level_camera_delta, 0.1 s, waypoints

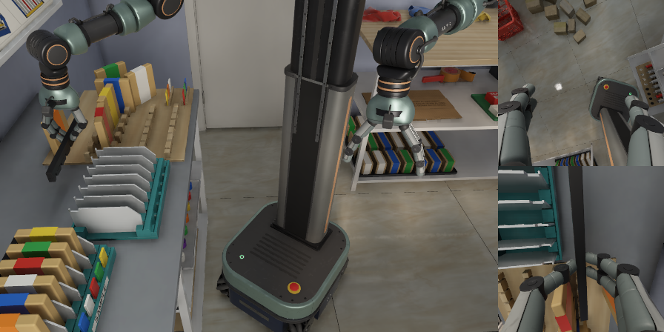R -474 586 818, -12 99 -1, -99 -13 -6, 8, tips 0 -13 145, 12 12 146, -12 12 146. L 283 520 629, 4 98 -22, -91 12 39, 126, tips 0 75 145, 12 -74 147, -12 -74 147. Base. Camera 741, 0 65 76, 100 0 0

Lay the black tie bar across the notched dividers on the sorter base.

R559509432500497502492t500525487i500481491m500482492 L501500501500500500500 B500500501
